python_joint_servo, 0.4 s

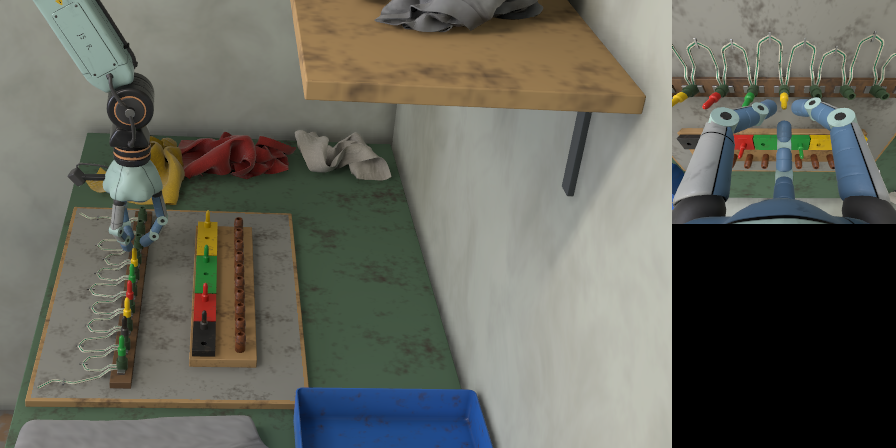R joints -1 31 113 -1 30 -58, 448 9 904, 1 0 -100, 51 86 0, 20, tips 0 -18 147, 16 9 147, -15 9 146. Torso joints 306. Base. Camera 556 -1575 1861, 13 86 -50, 99 -10 8
arm.servo_j([-0.022, 0.533, 1.975, -0.011, 0.526, -1.007])
arm.gripper.move(0.020)
arm.move_thumb(0.000, -0.018, 0.147)
arm.move_index(0.016, 0.009, 0.147)
arm.move_middle(-0.015, 0.009, 0.146)
torso.move(0.306)
base.move(0.000, 0.000, 0.000)

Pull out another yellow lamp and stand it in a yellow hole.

arm.servo_j([-0.022, 0.601, 1.970, -0.011, 0.464, -1.006])
arm.gripper.move(0.015)
arm.move_thumb(0.000, -0.013, 0.147)
arm.move_index(0.011, 0.006, 0.147)
arm.move_middle(-0.012, 0.007, 0.147)
